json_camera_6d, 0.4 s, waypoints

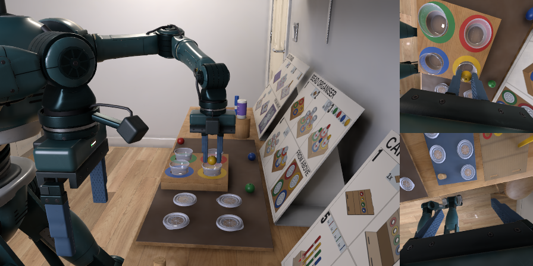R -154 113 470, 1 94 34, -7 34 -94, 110. L 32 63 900, 0 95 33, 100 3 -6, 23. Base. Camera 1240, 0 -94 -33
{"right": {"position": [-0.154, 0.113, 0.470], "rotation": [0.997, 0.011, -0.072, -0.072, 0.335, -0.939], "gripper": 0.110}, "left": {"position": [0.032, 0.063, 0.900], "rotation": [0.066, -0.325, 0.943, 0.998, 0.026, -0.061], "gripper": 0.023}, "base": [0.000, 0.000, 0.000]}

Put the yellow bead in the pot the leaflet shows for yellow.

{"right": {"position": [-0.154, 0.113, 0.470], "rotation": [0.997, 0.011, -0.072, -0.072, 0.335, -0.939], "gripper": 0.110}, "left": {"position": [0.033, 0.070, 0.903], "rotation": [0.067, -0.325, 0.943, 0.998, 0.026, -0.061], "gripper": 0.038}, "base": [0.000, 0.000, 0.000]}
